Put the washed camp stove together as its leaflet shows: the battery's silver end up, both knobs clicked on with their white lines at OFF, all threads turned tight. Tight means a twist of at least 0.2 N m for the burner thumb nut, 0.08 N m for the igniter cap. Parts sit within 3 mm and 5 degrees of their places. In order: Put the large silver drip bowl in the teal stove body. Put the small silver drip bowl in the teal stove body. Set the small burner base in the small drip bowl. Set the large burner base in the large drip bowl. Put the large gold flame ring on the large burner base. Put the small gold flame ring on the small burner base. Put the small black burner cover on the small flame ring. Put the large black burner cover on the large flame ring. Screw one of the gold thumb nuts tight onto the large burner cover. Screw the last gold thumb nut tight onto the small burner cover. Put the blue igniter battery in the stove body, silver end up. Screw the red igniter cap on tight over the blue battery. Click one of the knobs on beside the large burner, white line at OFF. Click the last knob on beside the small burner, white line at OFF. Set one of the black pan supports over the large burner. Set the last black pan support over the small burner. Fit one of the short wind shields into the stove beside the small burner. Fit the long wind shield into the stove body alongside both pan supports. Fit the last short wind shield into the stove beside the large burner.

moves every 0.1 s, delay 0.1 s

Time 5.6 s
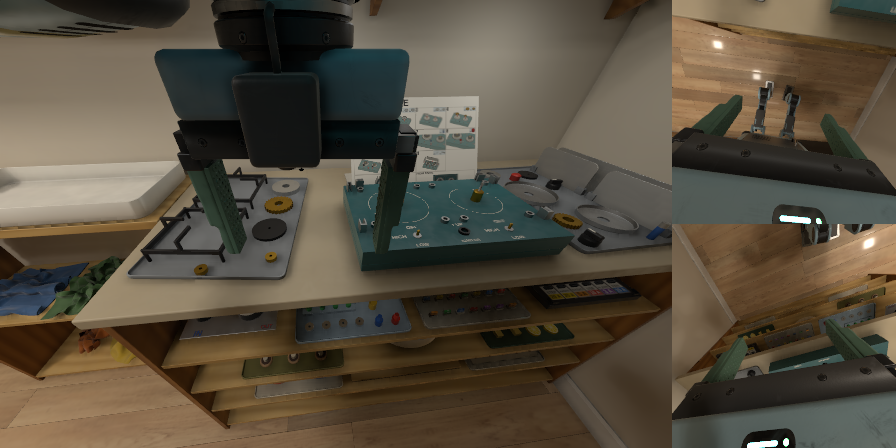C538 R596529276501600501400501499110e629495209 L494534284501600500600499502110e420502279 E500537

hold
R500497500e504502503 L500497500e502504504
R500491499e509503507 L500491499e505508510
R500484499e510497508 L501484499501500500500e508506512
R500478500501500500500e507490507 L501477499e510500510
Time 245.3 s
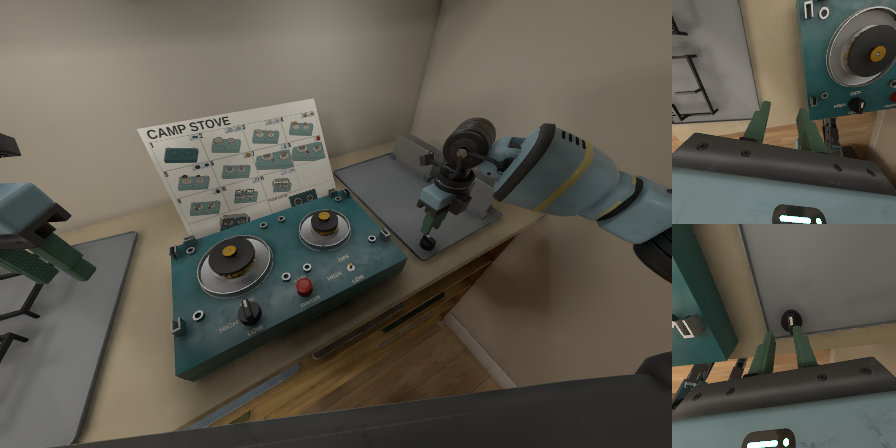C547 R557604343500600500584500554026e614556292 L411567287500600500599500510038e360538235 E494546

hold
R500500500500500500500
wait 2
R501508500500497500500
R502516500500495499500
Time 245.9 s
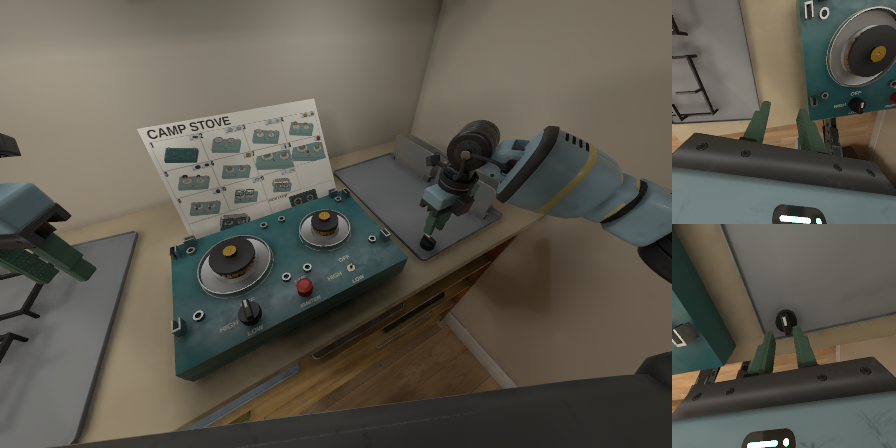C547 R559604343500600500587500549026e616556291 L411567287500600500599500510038e360538235 E494546

R503519500500496499500
R501518500500498500500
R500515500
R500511500e500500500
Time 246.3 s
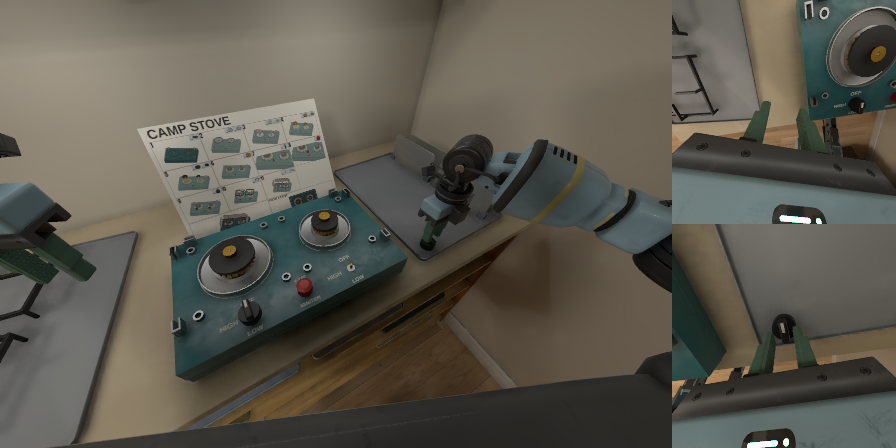C547 R560612343500600500584500554026e616559290 L411567287500600500599500510038e360538235 E494546

R500506500
hold
hold
R500500500500500500474
hold
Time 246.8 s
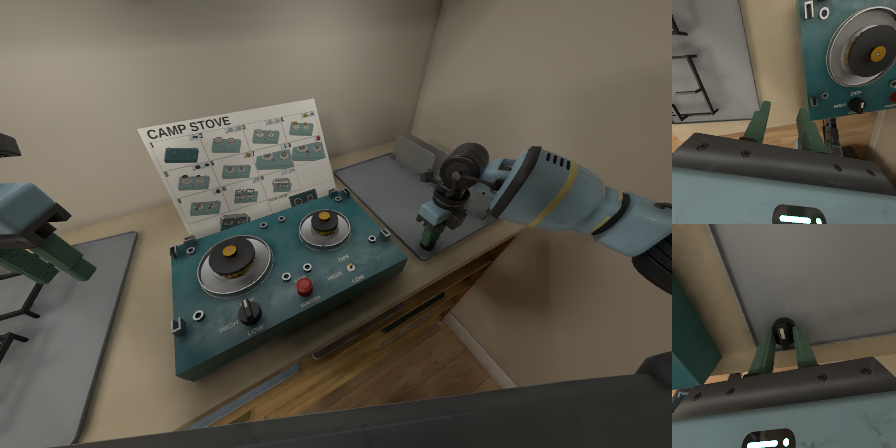C547 R560615343500600500584500554026e616559290 L411567287500600500599500510038e360538235 E494546

hold
hold
hold
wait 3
R500493500
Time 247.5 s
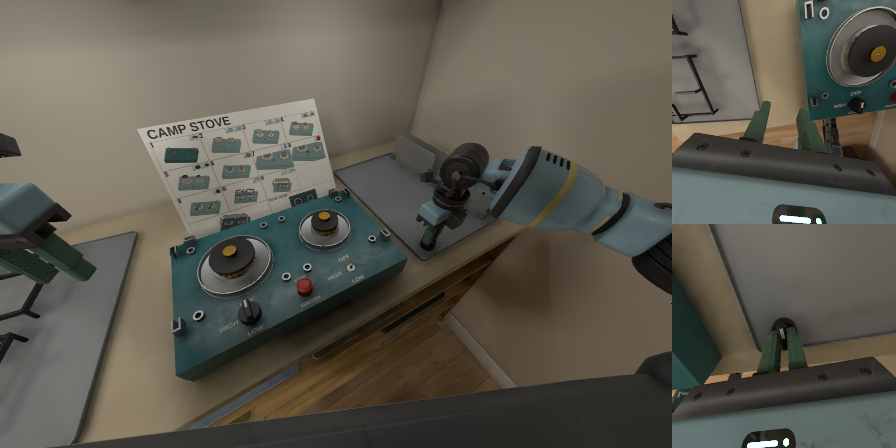C547 R560615343500600500584500554011e616559290 L411567287500600500599500510038e360538235 E494546

R499485499
R494477494
R487472487
R478472480
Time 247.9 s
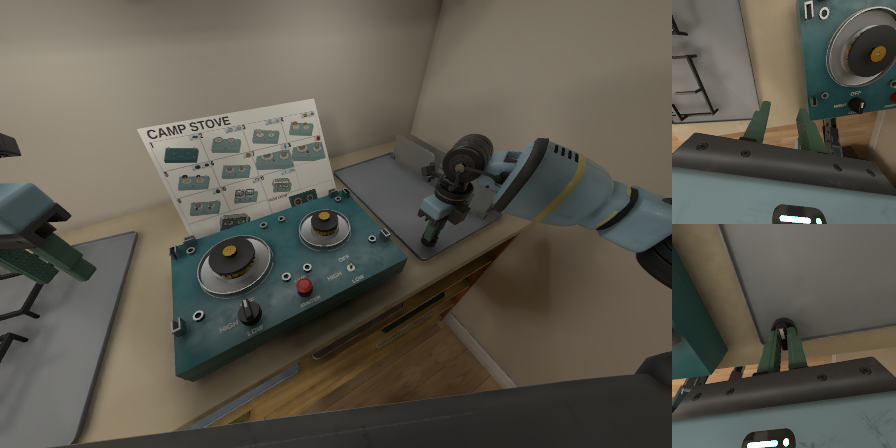C547 R558609342500600500584500554011e616557290 L411567287500600500599500510038e360538235 E494546

R471475474499501500500
R467478471
R465480472500501500500
R463483474500502500500
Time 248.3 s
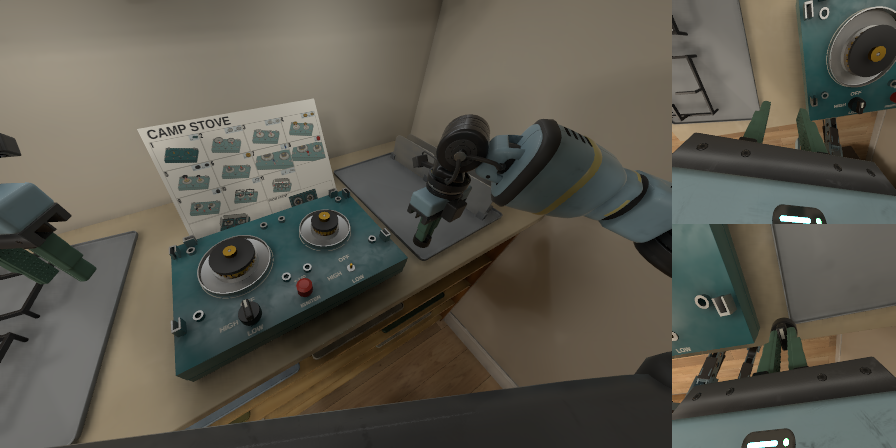C547 R547597332500600500585500553011e613554293 L411567287500600500599500510038e360538235 E494546

R460486477
R457492481499501500500
R454496484499501500500
R454499486500501500500e463496517
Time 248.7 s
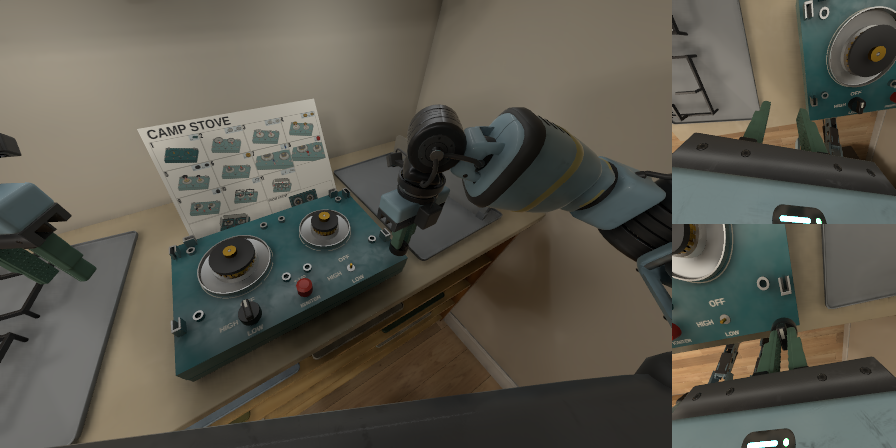C547 R529591321500600500586500551011e602552300 L411567287500600500599500510038e360538236 E494546

R456501489500501500500
R465502492
R476502494500501501500
R488501497
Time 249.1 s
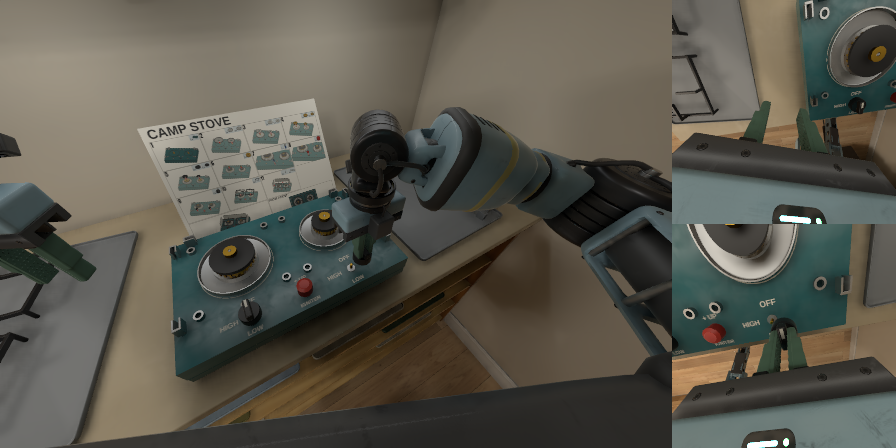C547 R511591316500600500587500550011e586551306 L411567287500600500599500510038e360538236 E494546

hold
hold
hold
hold
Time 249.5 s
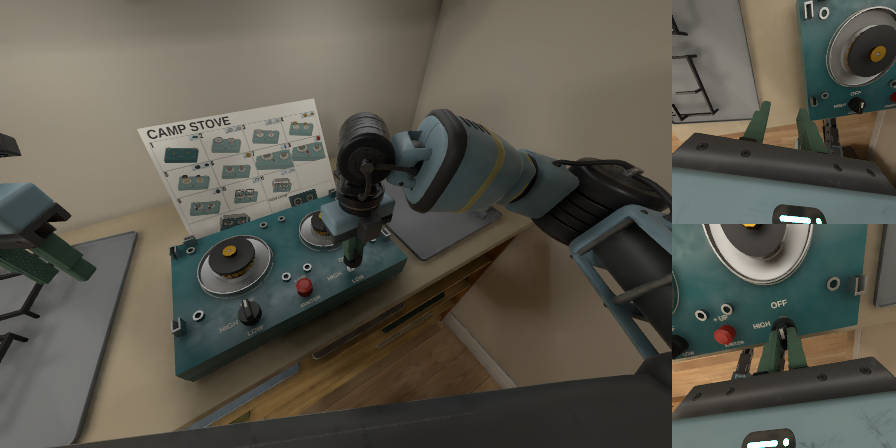C547 R508592315499600500587501549011e584551306 L411567287500600500599500510038e360538235 E494546

R499507500500500499500
R498514501499500498500
R498514501
R499510501
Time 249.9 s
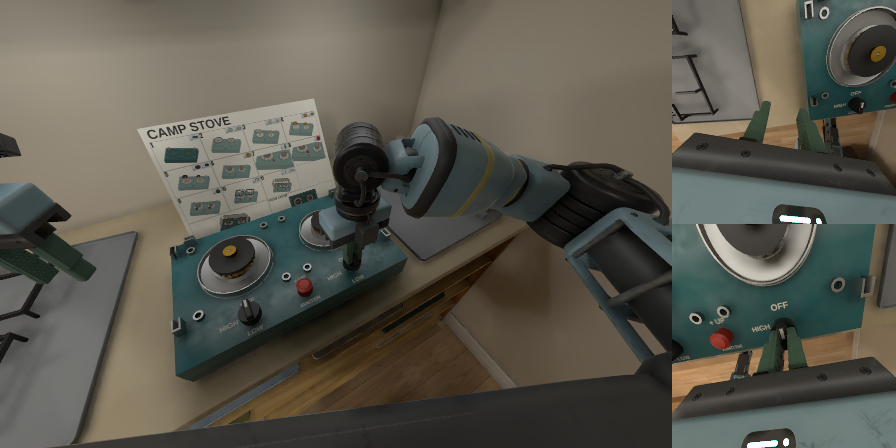C547 R507596315501600499587499549011e583553307 L411567287500600500599500510038e360538235 E494546

R500509500
R500511500
R500511500
R500512500
